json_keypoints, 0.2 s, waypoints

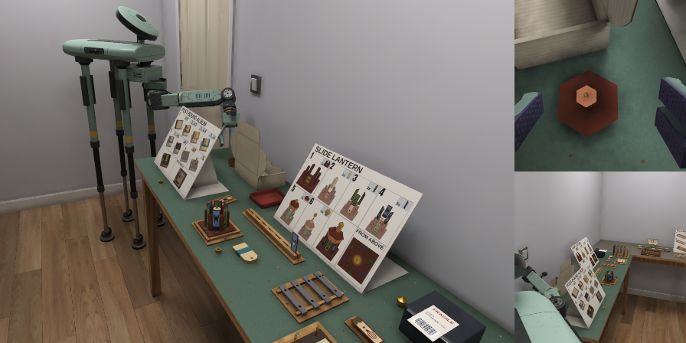R 832 -409 925, 27 -55 -79, -89 -45 0, 96. Base. Camera 1230 -1887 1438, -17 90 -39, 98 21 6
{"arm": {"points": [798.9, -343.0, 1020.5, 883.3, -382.4, 925.3, 780.3, -434.7, 925.7]}, "base": [0.0, 0.0, 0.000]}

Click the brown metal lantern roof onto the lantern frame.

{"arm": {"points": [800.3, -342.3, 1010.1, 885.3, -382.0, 915.5, 782.2, -434.2, 915.4]}, "base": [0.0, -0.2, -0.001]}
